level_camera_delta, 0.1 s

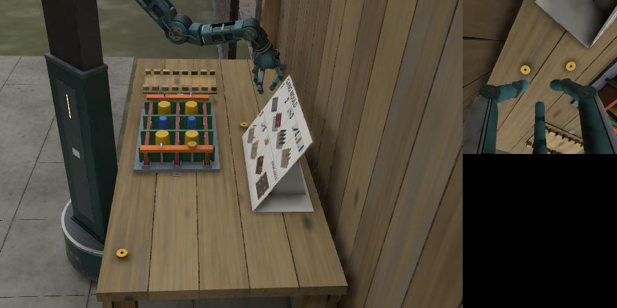R 167 912 1736, -1 100 0, -99 -1 -13, 43, tips 0 -30 152, 26 15 153, -26 15 152. Base. Camera 1054, 3 58 82, 100 -5 0

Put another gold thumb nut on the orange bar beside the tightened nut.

R529499521500500499500t500500500i500500500m500500500 B500500500
